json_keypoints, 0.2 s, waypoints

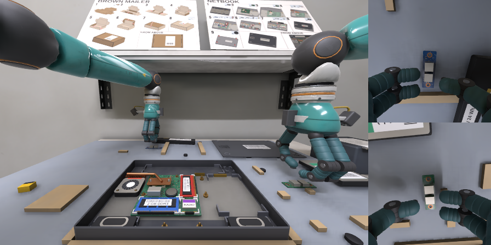R 432 -247 838, 0 0 -100, -100 4 0, 23, tips 0 -21 130, 12 20 131, -12 19 131. L 667 121 838, 0 0 -100, 100 -7 0, 22, tips 0 20 130, 12 -19 131, -12 -19 131. Base. Head 0 8. Camera 189 0 979, 99 0 -14, 0 -100 0
{"right": {"points": [431.9, -246.9, 957.6, 453.4, -247.8, 837.6, 410.4, -246.3, 837.6], "thumb": [0.0, -20.7, 129.6], "index": [11.5, 19.5, 131.0], "middle": [-11.5, 19.2, 130.8]}, "left": {"points": [666.3, 121.5, 957.8, 687.5, 119.5, 837.8, 645.6, 122.6, 837.7], "thumb": [0.0, 20.1, 129.6], "index": [11.5, -19.1, 130.8], "middle": [-11.5, -18.9, 130.7]}, "base": [0.0, 0.0, 0.000], "head": [-0.002, 0.138]}

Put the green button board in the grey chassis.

{"right": {"points": [431.9, -247.1, 957.1, 453.6, -248.1, 837.1, 410.4, -247.2, 837.1], "thumb": [0.0, -20.5, 129.7], "index": [11.5, 18.7, 130.9], "middle": [-11.5, 18.8, 130.7]}, "left": {"points": [666.2, 121.5, 957.9, 687.6, 119.5, 837.9, 645.3, 122.5, 837.8], "thumb": [0.0, 20.6, 129.7], "index": [11.5, -19.4, 130.9], "middle": [-11.5, -18.6, 130.9]}}
